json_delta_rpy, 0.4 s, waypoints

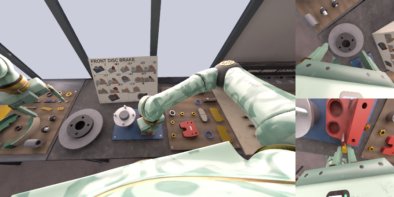R 285 -65 93, -1 0 -100, 25 -97 0, 17. L 431 367 224, -1 0 -100, 57 -82 0, 100. Base. Head -12 54. Camera 119 -15 595, 57 -12 -81, -21 -98 0

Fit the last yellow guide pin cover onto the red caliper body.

{"right": {"position": {"x": 0.8, "y": -0.7, "z": -15.8}, "rotation": {"roll": -0.1, "pitch": -0.4, "yaw": -0.3}, "grip": 0.00}, "left": {"position": {"x": 0.1, "y": 0.0, "z": 0.0}}, "base": {"forward": -0.1, "left": -0.1, "turn_left": 0.0}}
